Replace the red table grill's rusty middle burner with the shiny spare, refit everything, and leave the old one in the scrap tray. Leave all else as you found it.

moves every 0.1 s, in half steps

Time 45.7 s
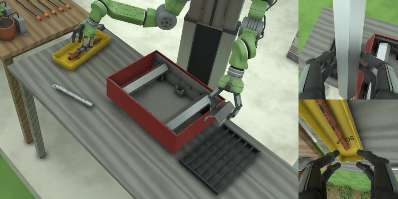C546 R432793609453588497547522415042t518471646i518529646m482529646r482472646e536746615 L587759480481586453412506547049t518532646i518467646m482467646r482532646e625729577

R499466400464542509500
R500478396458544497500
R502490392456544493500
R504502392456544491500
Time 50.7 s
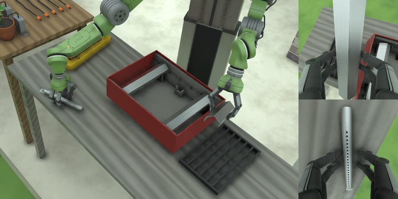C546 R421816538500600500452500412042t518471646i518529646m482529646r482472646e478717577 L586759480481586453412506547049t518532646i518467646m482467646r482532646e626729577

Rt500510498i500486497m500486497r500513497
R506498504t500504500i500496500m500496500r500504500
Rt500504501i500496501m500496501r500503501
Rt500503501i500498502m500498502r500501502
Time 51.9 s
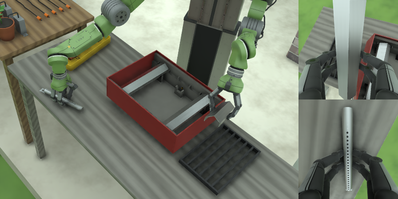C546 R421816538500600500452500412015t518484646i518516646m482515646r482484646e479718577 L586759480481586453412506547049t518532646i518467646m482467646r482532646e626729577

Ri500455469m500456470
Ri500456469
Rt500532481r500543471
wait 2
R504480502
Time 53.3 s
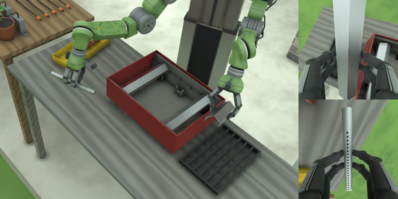C546 R435787537480597484468478408015t519485646i518515646m482515646r482484646e507739594 L587759480481586453412506547049t518532646i518467646m482467646r482532646e626729577

R558414496483482525500
R556422494483482525500
R556430490485480526500
R561434484489478518500
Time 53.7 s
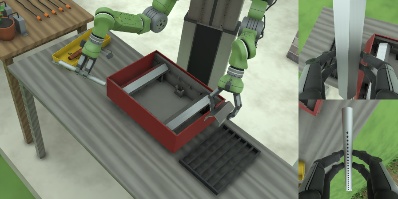C546 R448768535464587468488461409015t519485646i518515646m482515646r482484646e521743603 L586759480481586453412506547049t518532646i518467646m482467646r482532646e625729577

R565440478496476510500
R573452466500472506500
R584466457504468502500
R592478455506466500500
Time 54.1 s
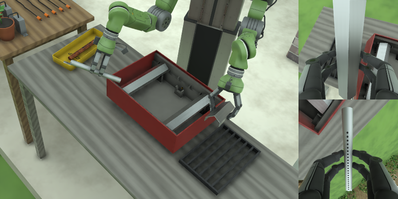C546 R462759528467586461507461408015t519485646i518515646m482515646r482484646e526742605 L586759480481586453412506547049t518532646i518467646m482467646r482532646e625729577

R599486459506464500500
R603492471504466500500
R607494484502468500500
R608500494500468500500
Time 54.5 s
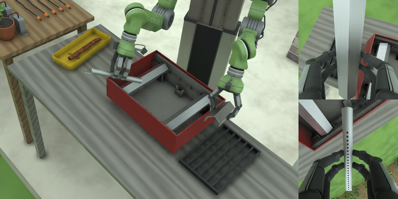C546 R487757521477587457532465412015t519485646i518515646m482515646r482484646e530742607 L587759480481586453412506547049t518532646i518467646m482467646r482532646e625729577

R608506500500470498500
R600512505504474498500
R590516511508476498500
R582520515518478497500
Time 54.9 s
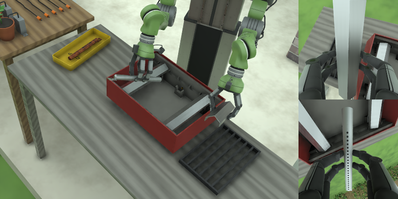C546 R508760522486589457548468418015t519485646i518515646m482515646r482484646e534742613 L587759480481586453412506547049t518532646i518467646m482467646r482532646e625729577

R573522517526480495500
R571526520530480493500
R571528524532480495500
R571530526532482495500
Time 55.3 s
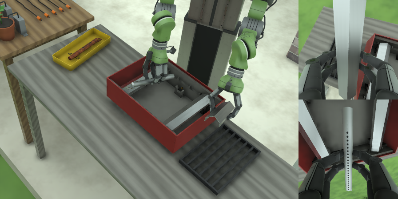C546 R522765526493596474558483420015t519485646i518515646m482515646r482484646e534739611 L587759480481586453412506547049t518532646i518467646m482467646r482532646e625729577

R571532528532482495500
R565538526532482495500
R557544522530482495500e505480482 Le500502500
R543552517520488497500
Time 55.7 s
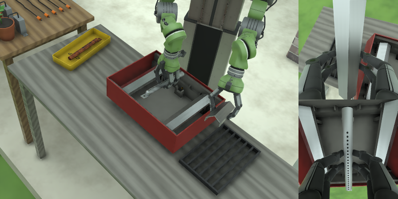C546 R537775533498600499569501428015t519485646i518515646m482515646r482484646e535736607 L587759480481586453412506547049t518532646i518467646m482467646r482532646e625730577

R530562513510494498500
R516570509
R506568506
R502554504
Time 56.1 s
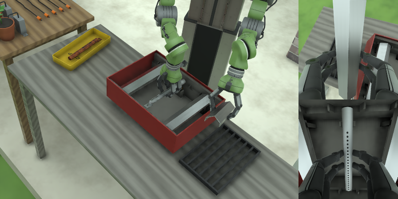C546 R540789534498600502570503429015t519485646i518515646m482515646r482484646e535740608 L587759480481586453412506547049t518532646i518467646m482467646r482532646e625730577

R500536502
R500518502
R500506502
R500500502
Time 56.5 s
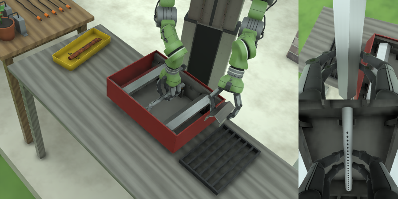C546 R540794534498600502570502429015t519485646i518515646m482515646r482484646e535742609 L587759480481586453412506547049t518532646i518467646m482467646r482532646e625730577

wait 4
R498500502m500457471r500544470
hold
hold
hold
R496506500502498500500
